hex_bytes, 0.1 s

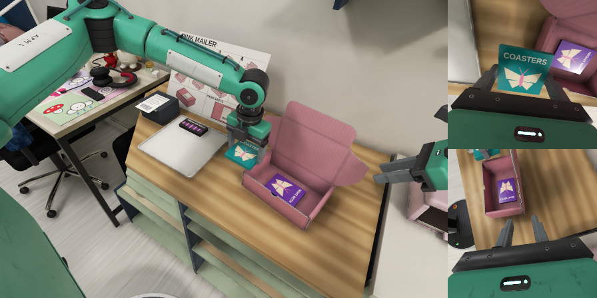R 368 393 330, -47 78 42, 69 2 73, 36. L 69 471 472, 0 100 0, 79 0 -61, 89. Base. Camera 575, 1 70 72, 100 -1 0

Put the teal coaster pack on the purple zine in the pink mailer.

7FA8017FE800800800ABD84194581780280084947C800800800
